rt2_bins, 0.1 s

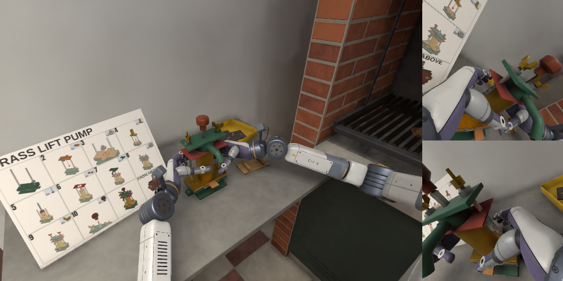R 667 -88 95, 12 92 -37, 99 -12 1, 96, tips 16 -12 123, 21 104 125, 4 105 125, -13 105 121, -28 102 103. L 667 -28 131, 1 -100 -6, -100 -1 -1, 96, tips 15 10 123, 21 -105 124, 4 -104 125, -12 -105 121, -27 -99 105. Base. Camera 156 277 592, 68 -48 -55, -59 -81 -3

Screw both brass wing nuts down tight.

0 128 120 136 124 129 133 0 128 128 128 128 128 128 128 128 128 128 128 128 128 128 128 128 137 134 143 127 124 0 128 128 128 128 128 128 128 128 128 128 128 128 128 128 128 128 128 128
